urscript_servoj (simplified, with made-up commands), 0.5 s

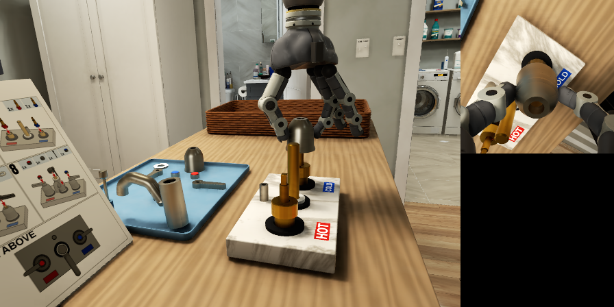R joints 0 10 -8 129 -10 46 122, 469 -55 988, 1 -1 -100, -79 -61 0, 44, tips 0 -36 176, 30 100 175, 0 32 178, -30 98 175. Torso joints 778. Base. Camera 327 537 1117, 43 -86 -28, -90 -43 -5
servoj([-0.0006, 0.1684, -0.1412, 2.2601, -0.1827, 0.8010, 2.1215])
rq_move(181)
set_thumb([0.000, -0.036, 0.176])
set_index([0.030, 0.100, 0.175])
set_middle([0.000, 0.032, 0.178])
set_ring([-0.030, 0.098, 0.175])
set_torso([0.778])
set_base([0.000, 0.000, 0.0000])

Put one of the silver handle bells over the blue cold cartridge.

servoj([0.0056, 0.2526, -0.1363, 2.2850, -0.1232, 0.6719, 2.1381])
rq_move(205)
set_thumb([0.000, -0.024, 0.173])
set_middle([0.000, 0.014, 0.173])
set_ring([-0.030, 0.097, 0.176])
